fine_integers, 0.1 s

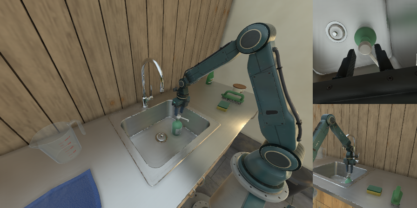R 442 -20 194, 5 0 -100, -5 -100 0, 40. Camera 90 446 645, 65 -51 -56, -61 -79 0
44229,-1982,19380,31390,-759,796,4033

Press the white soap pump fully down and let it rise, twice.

44280,-1985,19182,31398,-759,111,33
